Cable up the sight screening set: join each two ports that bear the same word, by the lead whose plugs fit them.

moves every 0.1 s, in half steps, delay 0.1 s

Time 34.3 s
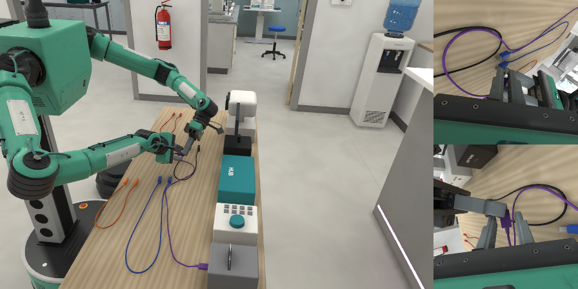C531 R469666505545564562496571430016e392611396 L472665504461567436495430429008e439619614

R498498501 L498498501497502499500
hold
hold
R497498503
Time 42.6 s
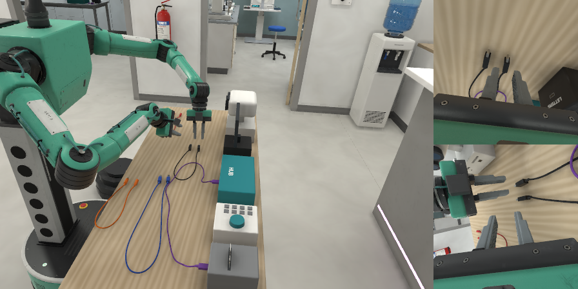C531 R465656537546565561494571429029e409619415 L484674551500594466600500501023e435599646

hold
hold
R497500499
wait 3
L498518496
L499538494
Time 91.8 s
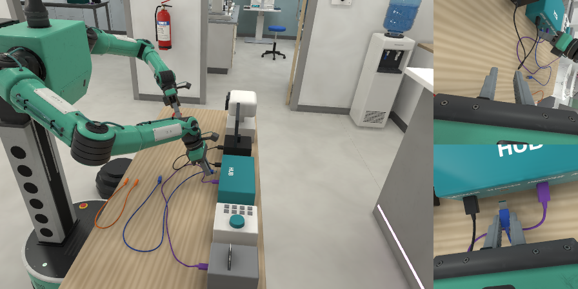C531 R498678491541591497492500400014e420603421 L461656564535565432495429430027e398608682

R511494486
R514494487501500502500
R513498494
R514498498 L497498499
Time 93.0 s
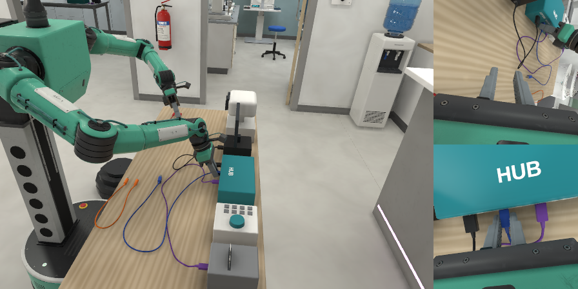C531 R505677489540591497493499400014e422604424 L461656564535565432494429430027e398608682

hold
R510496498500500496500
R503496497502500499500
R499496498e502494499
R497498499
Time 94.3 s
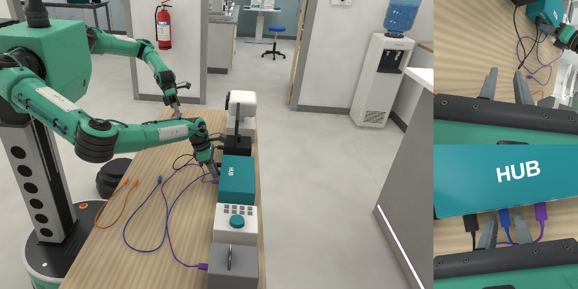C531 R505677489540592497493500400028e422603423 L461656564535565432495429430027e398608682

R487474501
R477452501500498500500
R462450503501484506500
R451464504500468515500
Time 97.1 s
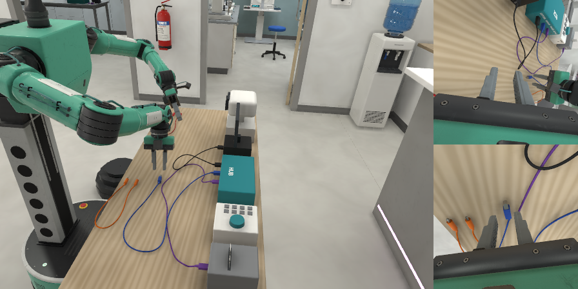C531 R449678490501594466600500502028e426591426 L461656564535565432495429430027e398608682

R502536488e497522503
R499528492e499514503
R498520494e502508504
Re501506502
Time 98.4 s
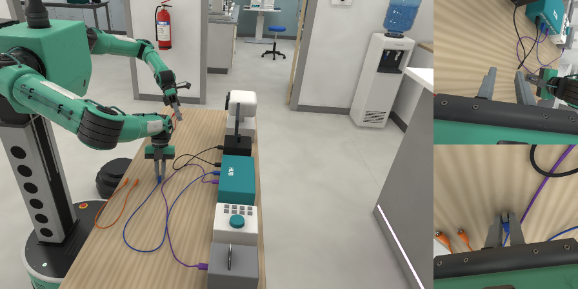C531 R450684489501594465600500502012e425594426 L461656564535565432495429430031e398608682

R497450508500520509500 L499502494
R501438522503532516500 L499502494
R504438540504544520500 L498502496
R509448555506552524500 L501502497
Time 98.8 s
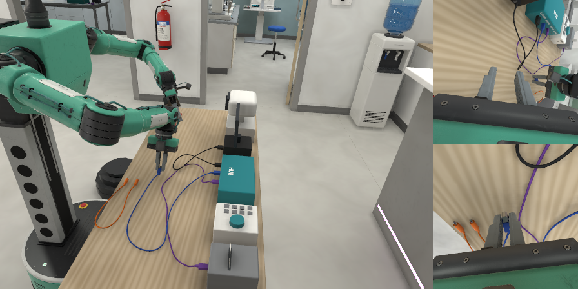C531 R450673494483593469597511480012e427592428 L461657563535565432495429430031e399609681

R512460567509554525500 L501502497
R515474574511556526500e518520547
R516484578514558522500e515528546 L498500496
R521492583518558521500e511534541 L498500494
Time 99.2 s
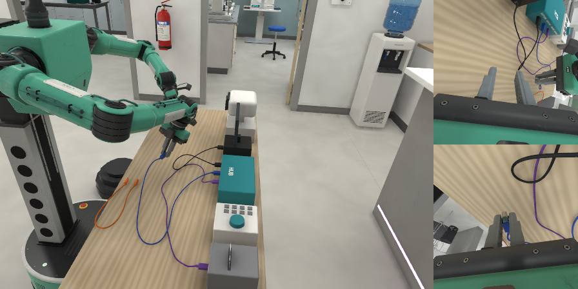C531 R454666509457589488577530444012e431596437 L462657563535565432495429430031e399609681

R521498584520556520500e507536536 L498502494
R524498585521556517500 L500502496
R527496587523558514500 L500502496
R527496587524558511500 L498500494
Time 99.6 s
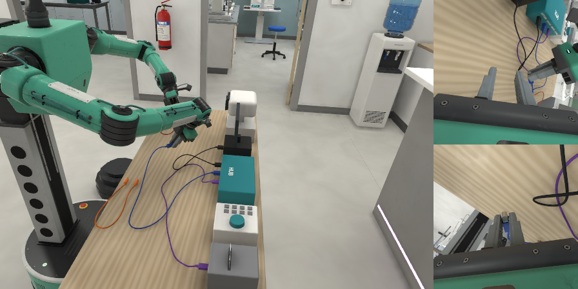C531 R459666528447582522543548424012e431604444 L462658562535565432495429430031e400610680

R529496586526558509500 L498500494
R532496584527558506500e489540505 L499500494
R533494581528556503500e487538501 L500500496
R531494572524550500500e487534499 L499502494
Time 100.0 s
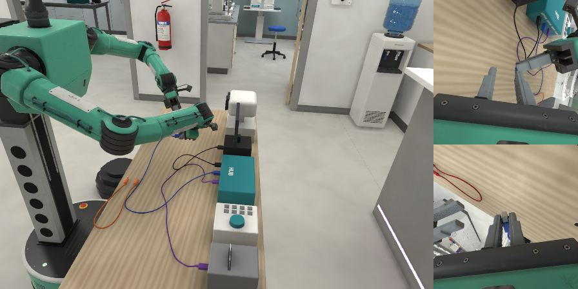C531 R466665547459572556508564424012e429612445 L463659561535565432495429430031e400610680

R523496553519540498500e488530498 L499504494
R513496529512522497500
hold
hold
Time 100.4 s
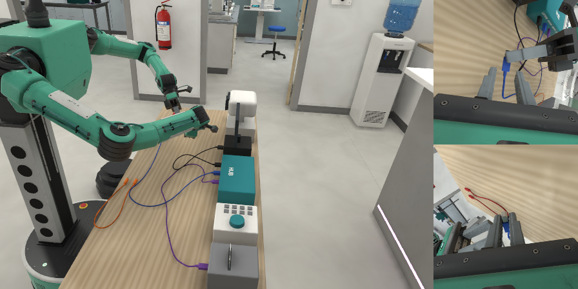C531 R470665555471566569494571430012e427616444 L463659561535565432495429430031e401611679

R497498499500500500500 L499498498
hold
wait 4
L504512483
L509524470
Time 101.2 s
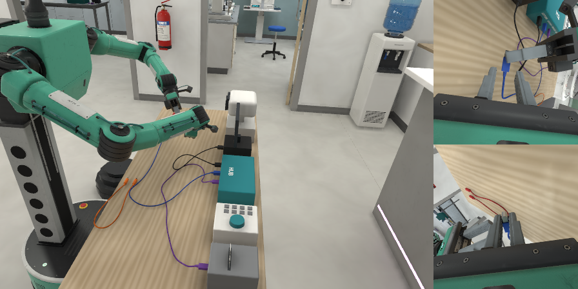C531 R470665555471566569494571430012e427616444 L463659561535565432495429430031e401612678

L512528467
L510522474
L507514482
L503508486
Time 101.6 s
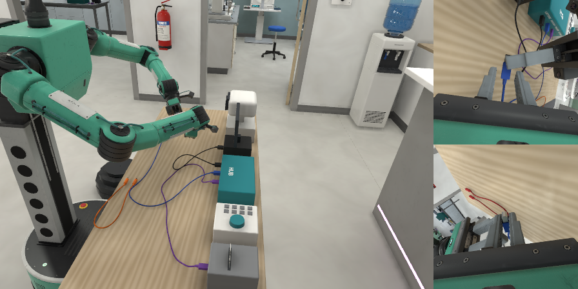C531 R470665555471566569494571430012e427616444 L466665554535565432495429430031e405617673

L499504494
hold
hold
hold
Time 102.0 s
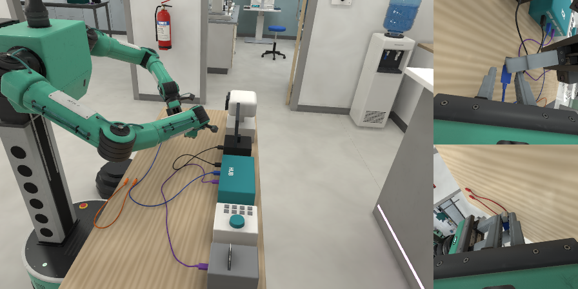C531 R470665555471566569494571430012e427616444 L466666553535565432495429430031e405618673

L499498498500500500469
hold
hold
L497498499
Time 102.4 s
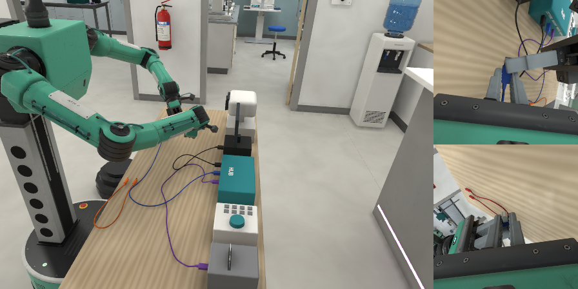C531 R470665555471566569494571430012e427616444 L466666553535565432495429430014e406618673

hold
hold
R497498497500500500515
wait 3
R504484485
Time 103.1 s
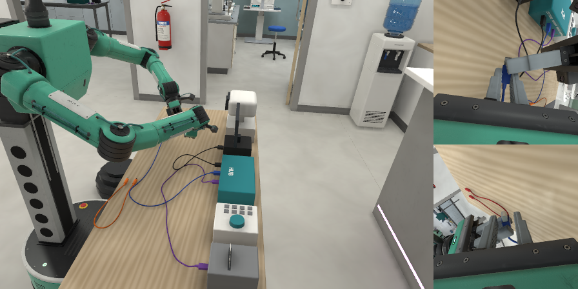C531 R469665555471566569494571429027e427616444 L466666553535565432495429430014e406618673

R515460459
R512450438497496497500 L509500507506500499500
R496462430490488491500 L531502521519500498500
R476480425484478487500e495460459 L555502537531500497500
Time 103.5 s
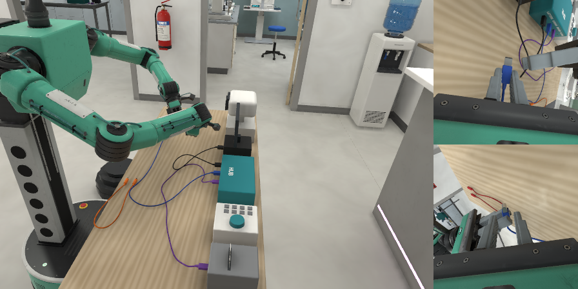C531 R472658545471568567497569428027e426610437 L468667555535567435495432427014e407616672

R458496423479472483500e491460454 L572504549542500497500
R447506418480470478500e483464446 L585506559549500496500
R442512416481468476500 L587506560550498496500
R441512414481466471500 L586510556551498493500
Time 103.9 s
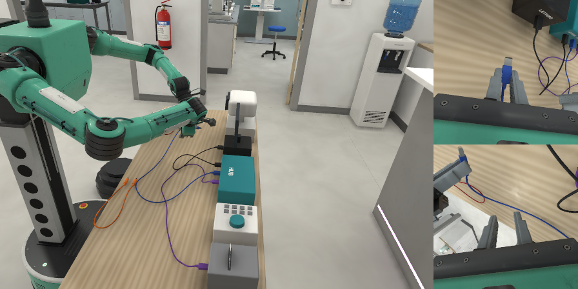C531 R463658529470581551521558421027e423603425 L484668566537583458493457410014e417609667

R440512417483464470500 L582524547551498493500
R443508420486462469500 L572534534546498495500
R443510420490462467500e454478435 L559540520540500496500
R443510420494462466500e444482431 L536532508529500496500
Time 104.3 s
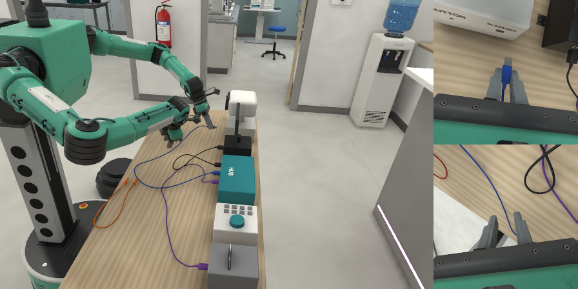C531 R451660511478592534553540425027e414598411 L501674575540591488493490401014e427607655

R443508420498460466500e435484430 L513516501
R445506424501458467500
R446506425505458465500
R447508427507458466500 L498498501
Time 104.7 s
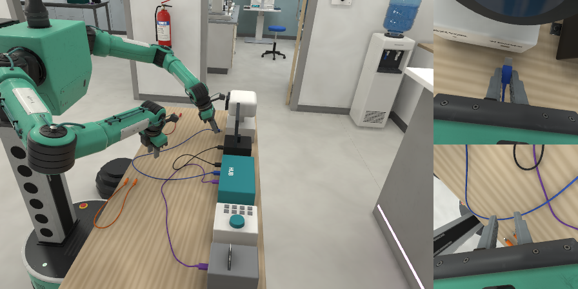C531 R440662494493595529581523446027e397595395 L505677576541591497493500400014e429608652

R444508426510458467500
R450506435511460471500
R456504445511464476500
R469502463510474483500
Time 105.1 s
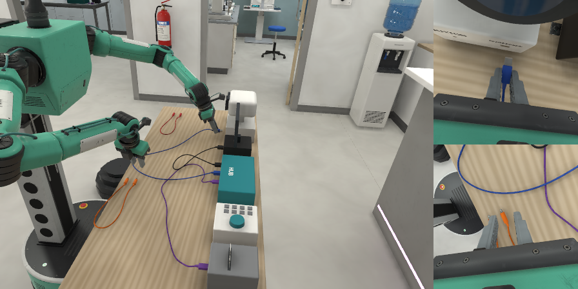C531 R429664479505593537596505474027e374593382 L505677576541591497493500400014e429608652

R485500485505488491500
hold
hold
hold
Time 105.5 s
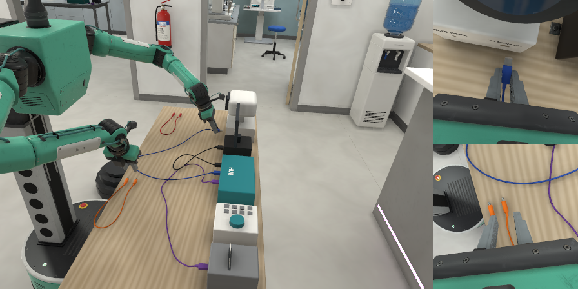C531 R426664476507591540598500482027e369592381 L505678576541591497493500400014e429608652

hold
hold
R497498503
L499498503
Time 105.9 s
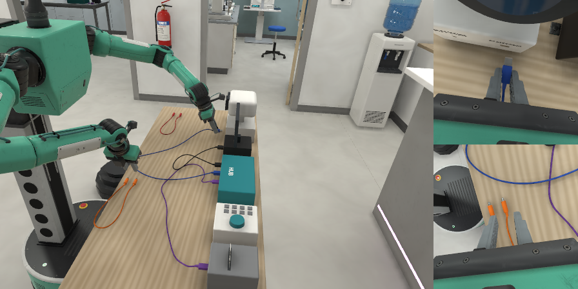C531 R426664476507591540598500482027e369592381 L505678576541591497493500400014e429608652

hold
hold
hold
L504498509
L511496515
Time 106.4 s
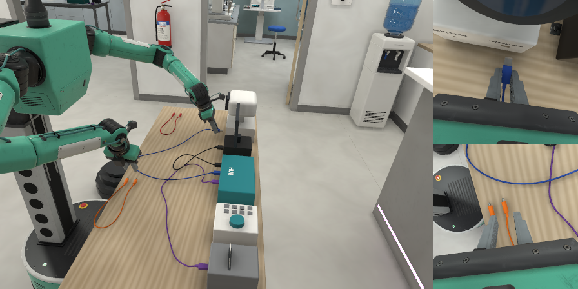C531 R426664476507591540598500482027e369592381 L505678576541591497493500400014e429608652

R499498503 L514496511
L515496504
L515498500
L517498499
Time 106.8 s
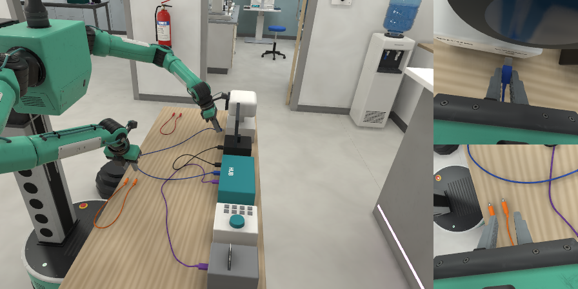C531 R426664476507591540598500482027e369592381 L508677578541591497493500400014e430608651

L517498499501500497500
L520494500500500496500
L522494499499500494500
L523494499499500494500
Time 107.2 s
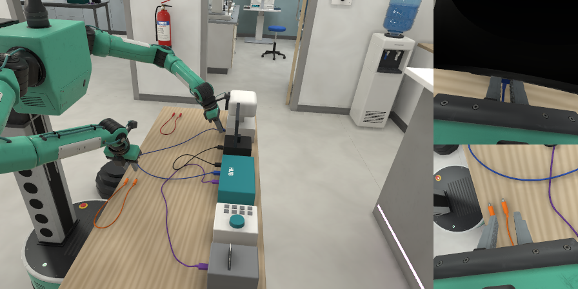C531 R426664476507591540598500482027e369592381 L511678578541591497492500400014e431608649

L519494498
hold
hold
L520494500
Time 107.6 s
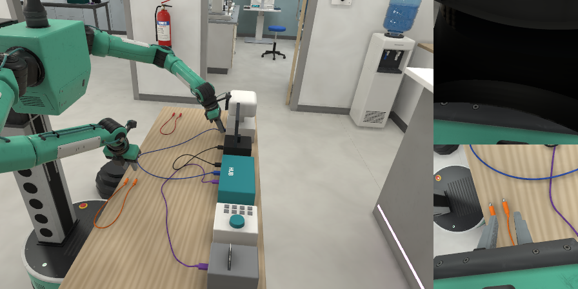C531 R426664477507591540598500482027e370592381 L512678578541591497492501400014e431608648

L522494499
hold
hold
L513494499498500494500
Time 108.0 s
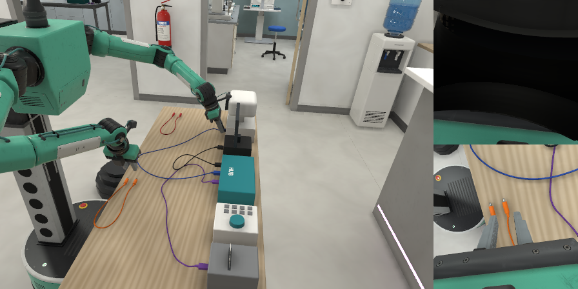C531 R426664477507591540598500482027e370592381 L512678578541591497492501400014e431608648

L503494501498500496500
R500500500 L500494500499500498500
L497496499
L497496499
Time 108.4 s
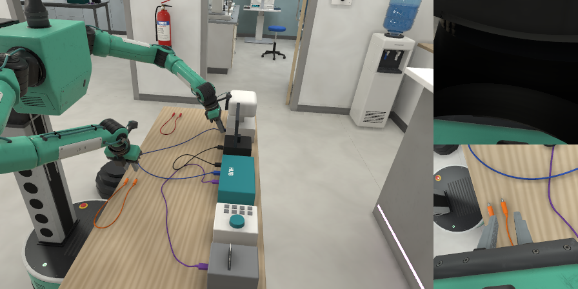C531 R427664476507591540598500482027e369592381 L512678578540591497492500400014e431607649

hold
hold
R498498501500500500497 L497496499499500498514
R498498501500500500497
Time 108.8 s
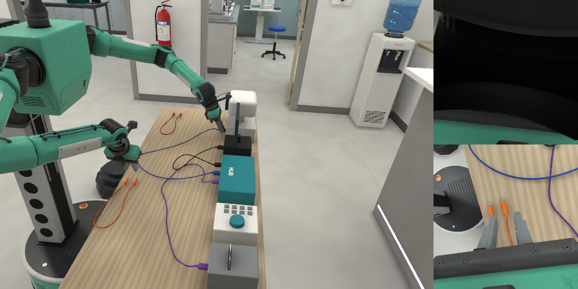C531 R427664476507591540598500482024e369592381 L512677577541591497492500400024e431607649

hold
hold
R499502503500498500500 L496494502
R498516505500494500500 L486474504
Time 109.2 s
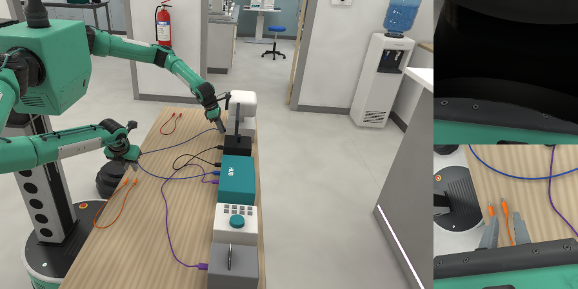C531 R427665476507591540598500482024e370592381 L512677577541591497492500400028e431607649

R496534511500490500500 L476452504
R495542513500486500500e527516512 L459446505499500503500
R497540512499486498500e527514512 L443454505501500506500
R500524509499492498500 L427464508501500508500
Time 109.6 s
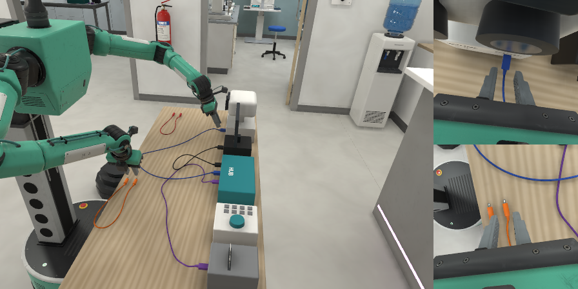C531 R426673479503591541600500491024e374595383 L504667578540592497492500400028e429603655

R497508503 L416472508501500508500
L419478509501500508500
L433482507501500506500
L460490504500500504500
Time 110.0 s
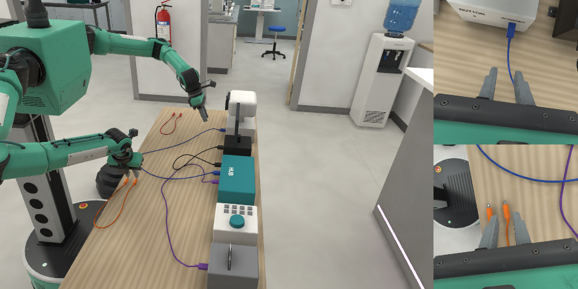C531 R426674479503591541600500492024e374596383 L488662579535594497492500400028e424601662

hold
hold
hold
hold
